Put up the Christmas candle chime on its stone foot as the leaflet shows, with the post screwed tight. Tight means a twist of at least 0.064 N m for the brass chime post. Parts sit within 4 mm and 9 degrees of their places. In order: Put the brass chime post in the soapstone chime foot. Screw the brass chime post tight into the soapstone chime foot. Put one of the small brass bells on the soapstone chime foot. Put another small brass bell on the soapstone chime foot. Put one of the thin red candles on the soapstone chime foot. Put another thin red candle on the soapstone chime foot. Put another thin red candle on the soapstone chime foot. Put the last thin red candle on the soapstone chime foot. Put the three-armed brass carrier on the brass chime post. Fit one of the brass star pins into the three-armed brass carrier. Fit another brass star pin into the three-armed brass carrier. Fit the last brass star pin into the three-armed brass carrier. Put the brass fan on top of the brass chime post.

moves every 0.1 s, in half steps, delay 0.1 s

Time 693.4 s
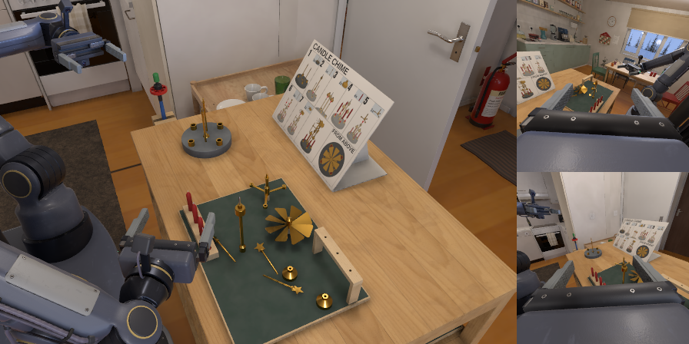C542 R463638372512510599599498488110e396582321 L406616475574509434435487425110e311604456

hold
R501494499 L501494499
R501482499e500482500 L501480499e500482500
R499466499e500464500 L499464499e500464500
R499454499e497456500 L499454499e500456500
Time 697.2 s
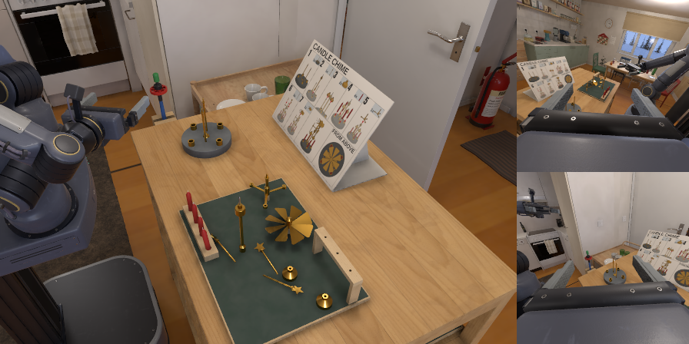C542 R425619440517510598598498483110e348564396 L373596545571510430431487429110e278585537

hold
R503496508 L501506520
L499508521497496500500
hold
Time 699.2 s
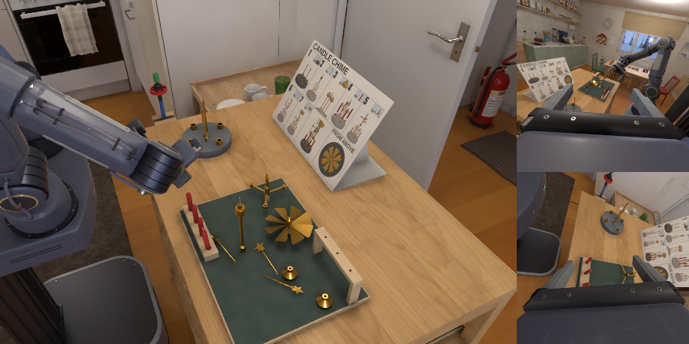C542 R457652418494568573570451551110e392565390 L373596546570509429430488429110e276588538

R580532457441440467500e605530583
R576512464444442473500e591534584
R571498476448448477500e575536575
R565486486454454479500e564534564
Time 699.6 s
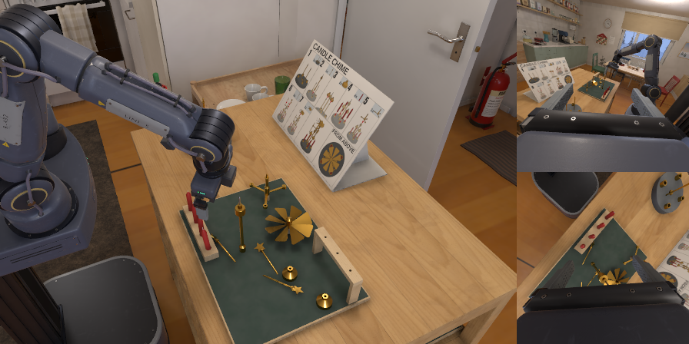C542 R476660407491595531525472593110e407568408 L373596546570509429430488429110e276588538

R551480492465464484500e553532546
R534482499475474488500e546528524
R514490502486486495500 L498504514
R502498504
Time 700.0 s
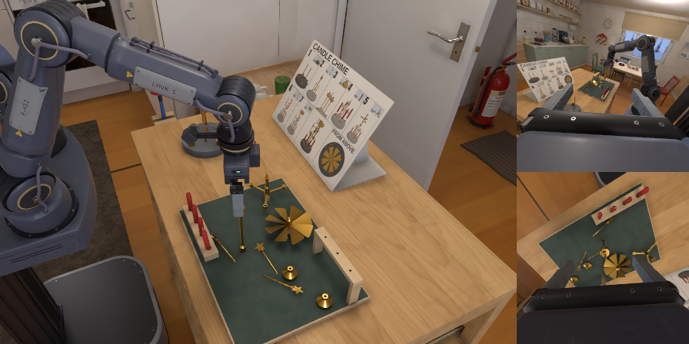C542 R488656404499600503494497600110e411570422 L373596546570509429430488429110e276588538

hold
hold
hold
hold
hold
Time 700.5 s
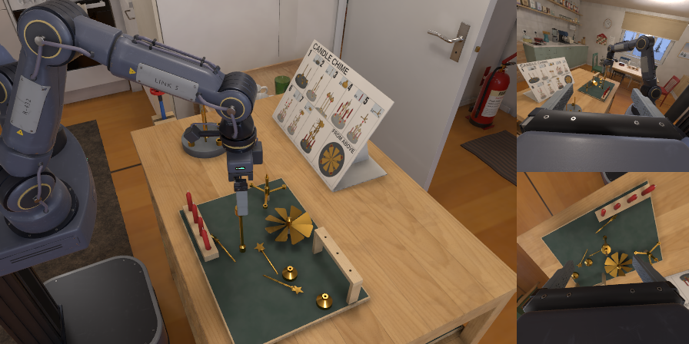C542 R489656404499600500492500600110e412571423 L373596546570509429430488429110e276588539

R493500507
R492500509
hold
hold
R493520507499500499497
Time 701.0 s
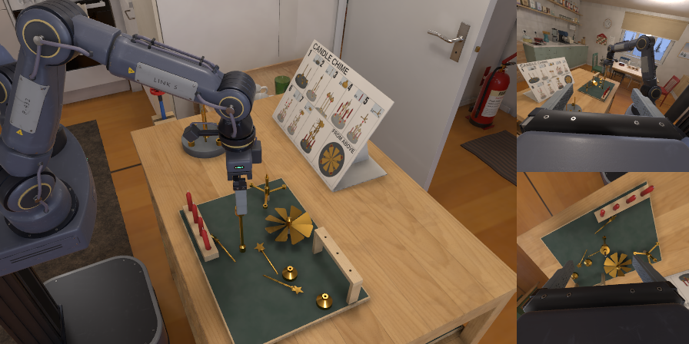C542 R489656405500600500492500600110e411570423 L373596546570509429430488429110e276588539

R491540510
R492548512
R493550510
R495546506500500500497
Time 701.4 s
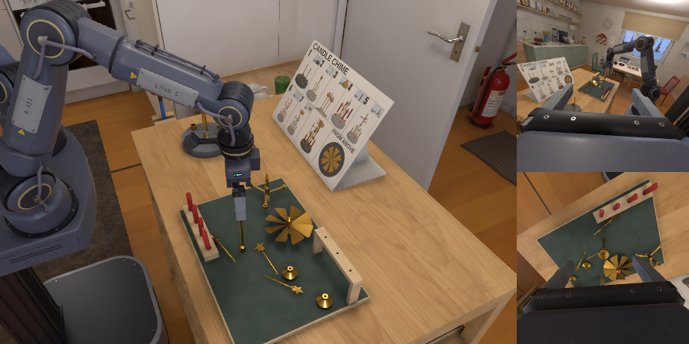C542 R488663406500600500492500600107e413571424 L373596546570509429430488429110e276588539

R495540506
R496538504500500500497
R496536504
R496520504499500499497
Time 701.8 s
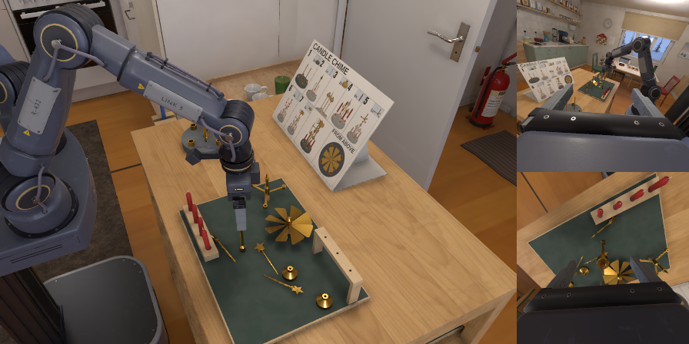C542 R488673406500600500492500600101e417574426 L373596546570509429430488429110e276588539

R496506504
R496500504500500500497
hold
R496498504500500500497
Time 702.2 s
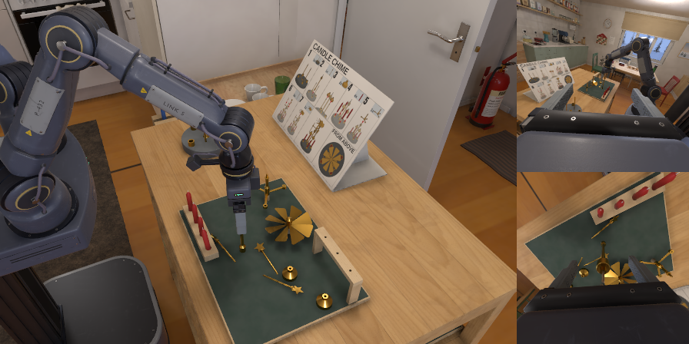C542 R488675406500600500492500600095e418575426 L373596546570509429430488429110e276588539

hold
R496500504500500500497
L496504513497496500500
R496500504500500500497
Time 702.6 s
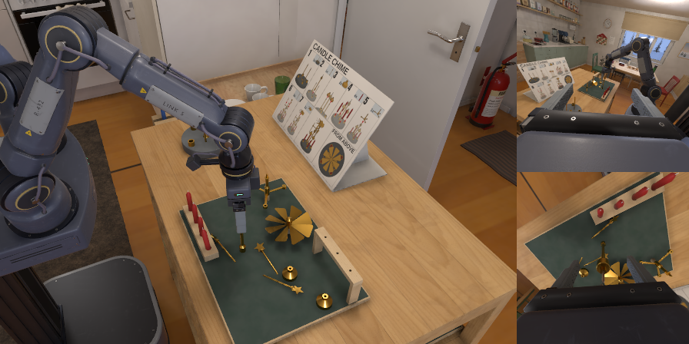C542 R488675406500600500492500600089e417575426 L373596546570509429430488429110e276588539

R496500504
R496500504499500501497 L498504514
hold
R496500504500500500497
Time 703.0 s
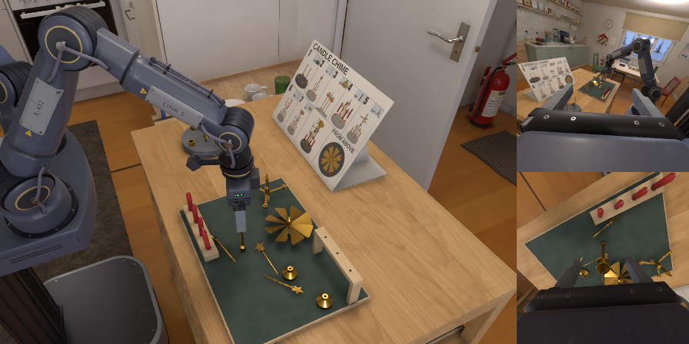C542 R488675406500600500492500600083e418575426 L373596546571509430431488429110e276588538

hold
R496500504499500499497
hold
R497500506500500500497
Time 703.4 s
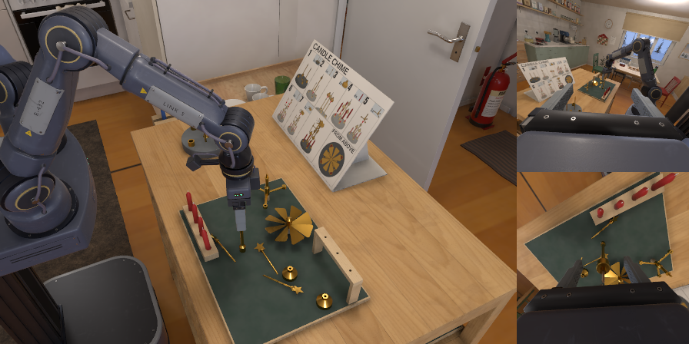C542 R488675406501600500492500600077e417574426 L373596546571509430431488429110e276588538

hold
R496500504500500500497
hold
R496500504499500501497
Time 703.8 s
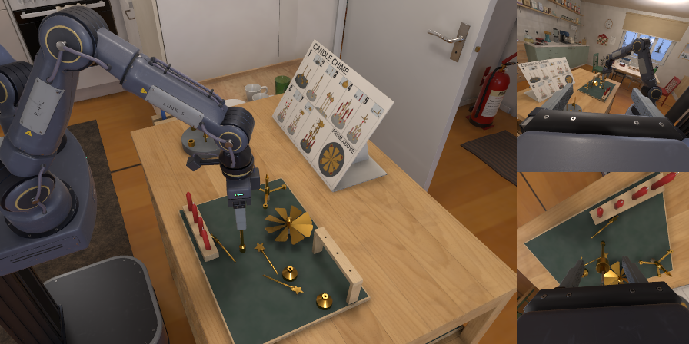C542 R488675406501600500492500600071e417575426 L373596546571509430431488429110e276588538

hold
R497500503500500500497
hold
R496500504500502500497
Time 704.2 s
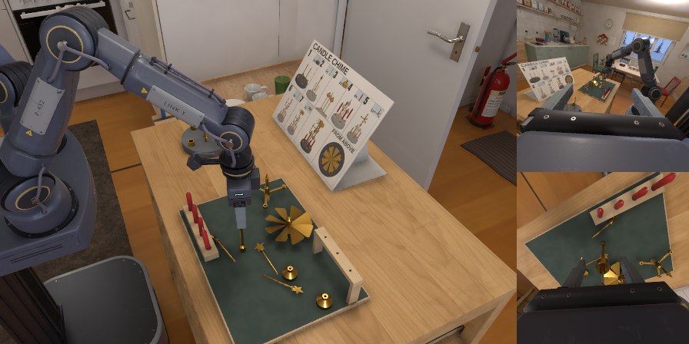C542 R488675406500600500492500600065e418575426 L373596546571509430431488429110e276588538

hold
R496500504500500500497
hold
R496500504500500500497
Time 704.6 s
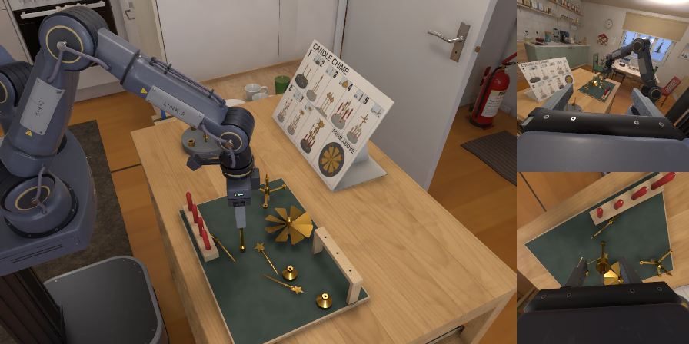C542 R488675406500600500493500600059e418575426 L373596546571509430431488429110e276588538

R496500504
R496500504500500500497
hold
R496500504497500500497
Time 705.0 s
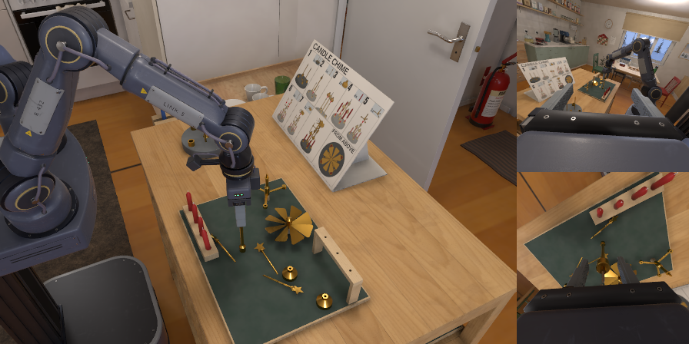C542 R488675406500600500492500600053e418575426 L373596546571509430431488429110e276588538

hold
R496500504500500500497
hold
R496500504500500500497
